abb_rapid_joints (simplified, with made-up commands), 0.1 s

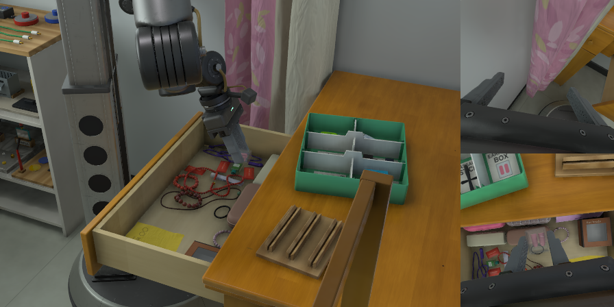R joints 10 52 -96 118 50 -69 -113, 246 -319 838, 37 -15 -92, -35 -94 1, 34. L joints -58 30 -17 103 23 5 -158, 129 364 839, 77 -4 -64, -6 -100 -2, 110. Torso joints 939. Base. Camera 149 -1378 1526, 6 84 -54, 100 -7 0
T_ROB_R: MoveAbsJ [9.8,51.5,-95.6,117.7,49.6,-68.8,-112.7], v10, fine, tool0;
T_ROB_R: g_MoveTo 33.9;
T_ROB_L: MoveAbsJ [-57.7,29.8,-16.7,103.2,23.0,4.7,-157.8], v10, fine, tool0;
T_ROB_L: g_MoveTo 110.0;
Set_torso [938.6];
Set_base [0.0,0.0,0.0];

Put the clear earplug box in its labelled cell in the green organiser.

T_ROB_R: MoveAbsJ [10.1,54.3,-81.9,118.4,19.0,-70.0,-93.8], v600, fine, tool0;
T_ROB_R: g_MoveTo 31.8;
T_ROB_L: MoveAbsJ [-57.7,29.9,-16.7,103.3,23.1,4.7,-157.8], v10, fine, tool0;
